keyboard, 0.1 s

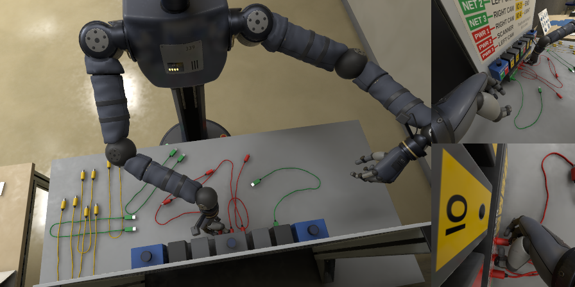R 32 1065 103, 67 60 -45, -65 76 5, 16, tips 17 25 106, 17 69 108, 6 44 74, -10 41 67, -21 39 59. L 447 811 280, -41 88 23, 49 0 87, 15, tips 15 -25 124, 15 -68 125, 7 -43 74, -10 -40 66, -22 -39 60. Base. Camera 1108, 1 91 41, 100 -1 0

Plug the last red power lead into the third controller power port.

R> a5 r5 w1 x1 L> x1
